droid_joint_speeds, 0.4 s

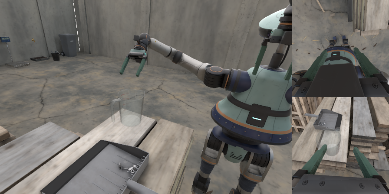R joints 76 123 -55 92 -53 68 -29, 313 -602 1292, 78 9 -62, 7 -100 -6, 80. L joints 154 -2 -102 69 -25 102 -109, 280 -52 1388, 0 0 -100, 0 -100 0, 80. Torso joints 448. Camera 926 -199 1526, -80 -40 -45, -47 88 5

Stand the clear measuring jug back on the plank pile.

done
